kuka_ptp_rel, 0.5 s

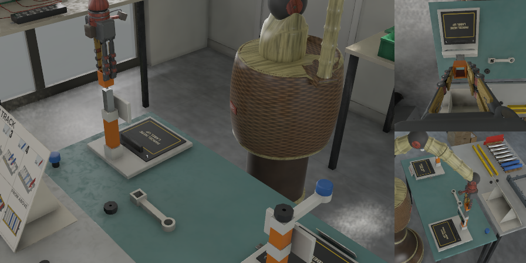R joints 3 19 28 84 0 48 -30, 638 -31 355, 0 0 -100, -45 89 0, 35. Torso joints 353. Base. Camera 757 1409 1050, -24 -80 -55, -96 28 1

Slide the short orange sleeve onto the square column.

PTP_REL {A1 -0.06, A2 1.20, A3 0.96, A4 -0.10, A5 0.00, A6 -2.06, A7 0.05}
GRIP(0.0)
